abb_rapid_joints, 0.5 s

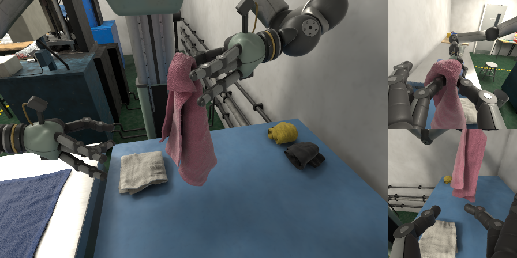R joints 45 39 -48 63 -83 41 88, 518 -133 1084, -16 95 -26, 99 17 0, 42, tips 0 -31 145, 23 103 129, 0 29 146, -23 103 129. L joints 31 39 -22 98 -66 25 129, 538 64 1231, 7 -98 -18, -100 -7 0, 1, tips 0 12 146, 23 -78 145, 0 -7 147, -23 -83 143. Torso joints 936. Base. Camera 904 4 1378, -77 14 -62, 19 98 -2
T_ROB_R: MoveAbsJ [44.7,39.0,-47.9,63.0,-82.8,41.1,88.4], vmax, fine, tool0;
T_ROB_R: g_MoveTo 42.5;
T_ROB_R: Set_thumb [0.0,-30.9,144.9];
T_ROB_R: Set_index [23.0,102.5,129.3];
T_ROB_R: Set_middle [0.0,29.3,146.5];
T_ROB_R: Set_ring [-23.0,102.6,128.8];
T_ROB_L: MoveAbsJ [30.7,38.9,-21.7,98.5,-66.2,24.9,128.5], vmax, fine, tool0;
T_ROB_L: g_MoveTo 1.3;
T_ROB_L: Set_thumb [0.0,11.6,145.9];
T_ROB_L: Set_index [23.0,-77.7,145.2];
T_ROB_L: Set_middle [0.0,-7.4,147.4];
T_ROB_L: Set_ring [-23.0,-83.5,143.4];
Set_torso [936.0];
Set_base [0.0,0.0,0.0];

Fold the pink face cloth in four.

T_ROB_R: Set_thumb [0.0,-31.3,145.0];
T_ROB_R: Set_index [23.0,102.0,129.5];
T_ROB_R: Set_middle [0.0,29.4,146.4];
T_ROB_R: Set_ring [-23.0,102.1,129.3];
T_ROB_L: g_MoveTo 0.0;
T_ROB_L: Set_thumb [0.0,-14.7,131.3];
T_ROB_L: Set_middle [0.0,30.6,121.9];
T_ROB_L: Set_ring [-23.0,-88.3,139.8];
